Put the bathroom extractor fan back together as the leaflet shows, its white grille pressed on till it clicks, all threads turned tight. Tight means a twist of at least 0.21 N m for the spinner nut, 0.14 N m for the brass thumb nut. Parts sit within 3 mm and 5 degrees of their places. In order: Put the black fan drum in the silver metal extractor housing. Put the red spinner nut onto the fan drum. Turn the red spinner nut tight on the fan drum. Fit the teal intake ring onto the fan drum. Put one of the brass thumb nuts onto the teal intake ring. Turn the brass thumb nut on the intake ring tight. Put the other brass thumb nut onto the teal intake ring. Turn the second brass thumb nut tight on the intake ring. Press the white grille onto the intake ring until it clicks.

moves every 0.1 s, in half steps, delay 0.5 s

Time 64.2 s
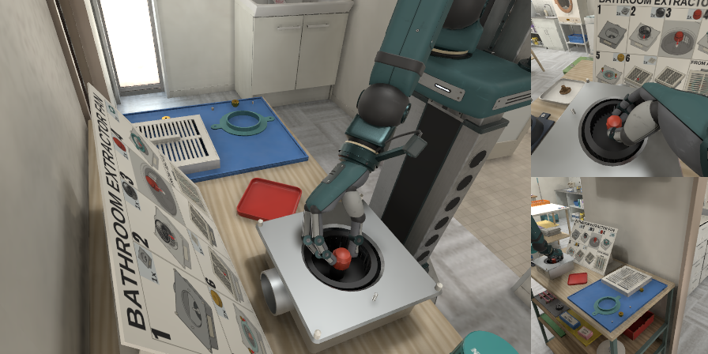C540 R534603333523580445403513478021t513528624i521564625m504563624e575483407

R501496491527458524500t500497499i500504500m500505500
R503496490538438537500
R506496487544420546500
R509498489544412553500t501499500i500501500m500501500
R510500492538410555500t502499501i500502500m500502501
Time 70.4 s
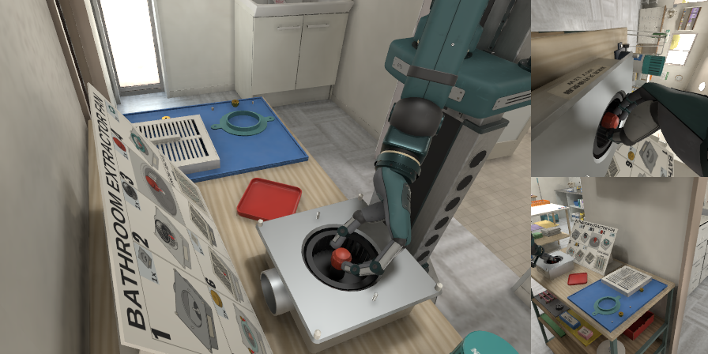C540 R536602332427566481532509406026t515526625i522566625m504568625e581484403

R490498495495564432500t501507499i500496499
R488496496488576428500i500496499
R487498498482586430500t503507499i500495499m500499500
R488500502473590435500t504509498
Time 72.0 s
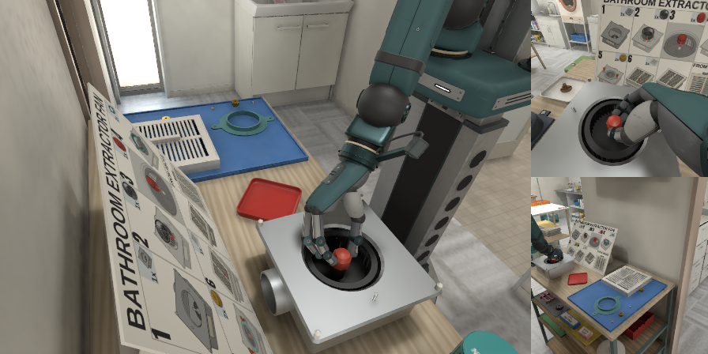C540 R534603333523581446403513477021t512528624i522564625m504564624e575483407

R502496493518476515500t500497500i500503500m500504500
R501496491528458526500t500496499i500505500m500506500
R503498490538438537500
R507498489544420546500t500498500m500501500
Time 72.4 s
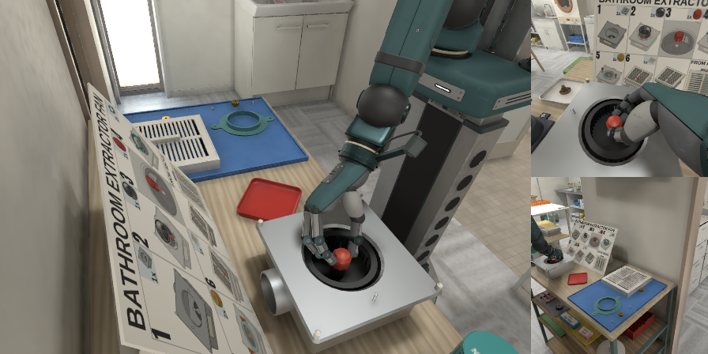C540 R534603333523580445403513478021t513528624i521564625m504563624e575483407

R509496489544412553500
R509498490538410555500t501500500i500501500m500501501
R513500494531410559500t502500500i500501500m500502501
R515500499524412564500
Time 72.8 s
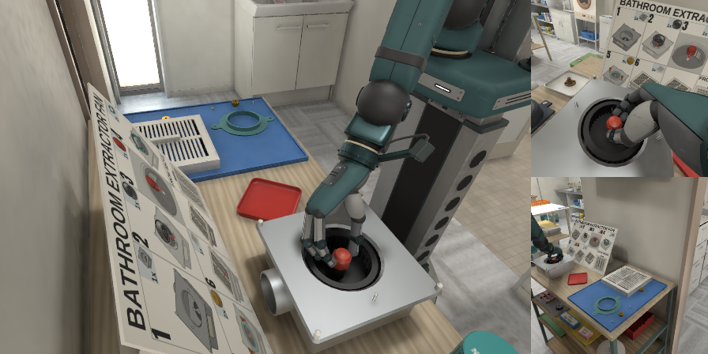C540 R534603332522589460408506462027t512524624i521567625m504567624e575483407

R513500502518416570500t502500500
R514502504512420576500
R511504507505436570500
R508504506501452559500m500501500
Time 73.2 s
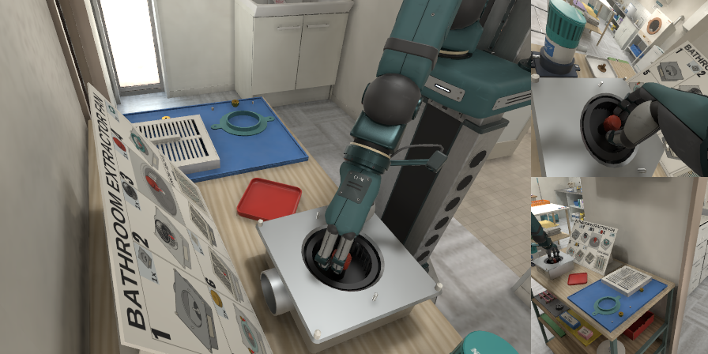C540 R534603332497600499449497414031t512522624i521570625m504568624e577483406

R505502502500474536500
R501502502
hold
R498500501500500500500
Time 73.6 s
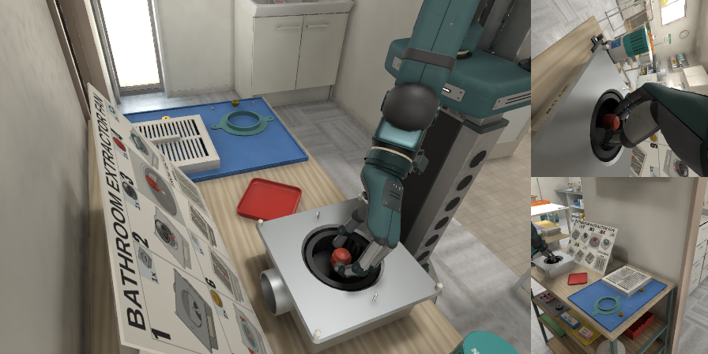C540 R535602332446584495512501401032t515522624i521570625m504570625e580482405

hold
Rt500505500i500495500m500495500
Rt500510500m500491500
R500498500499502498500t500506500i500495500m500496500
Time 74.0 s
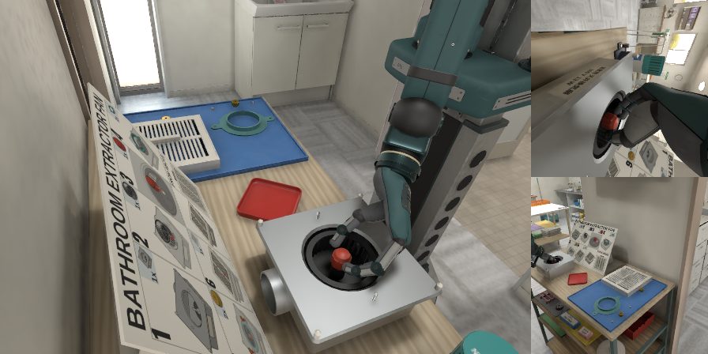C540 R536602332427566481532508406033t515523624i521570625m504571625e581484403

R500498500501502496500t500498500i500495500m500496500
R499500498501506491500t500502499i500498499m500501500
R497500499502514480500t501508498i500496498m500499499
R495498498500524468500t501511498i499496499
R492496496497544448500t502506499i500498500
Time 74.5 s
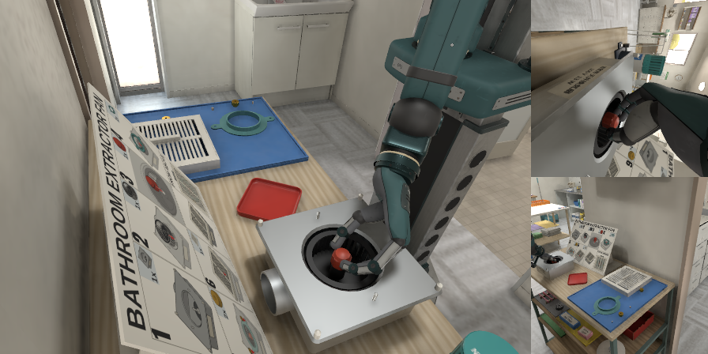C540 R535602332427566481532508406023t515527624i521567625m504565625e581484403

R490496495495564430500i500497499
R487498494489578425500t504506499i500495499
R486500496482586430500t504508498i499494498m500499500
R488500502473590435500t504510498
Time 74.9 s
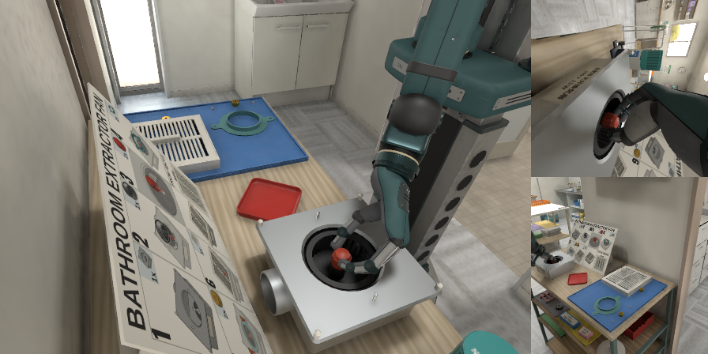C540 R535602332434574487525506403021t514528624i521565625m504564624e581483404

R491502503465590442500t504511497i499494498
R492502507460590446500t505513497i500493498m500499500
R493502509454588448500
R495504510451582451500t505512497
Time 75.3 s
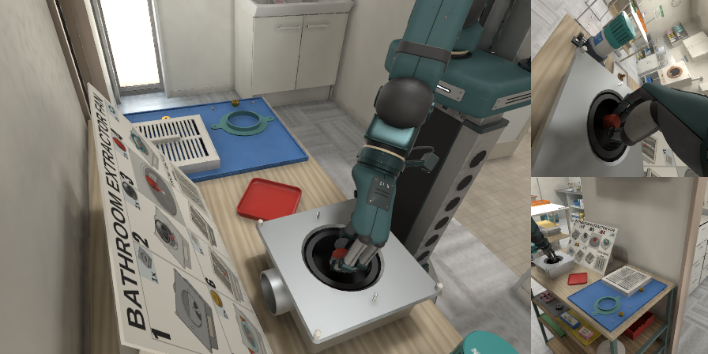C540 R534603332477597504475498403021t513528624i522565625m504563624e579482406

R497504510453572457500
R498502505470542474500m501498499
hold
R499498498497502499500
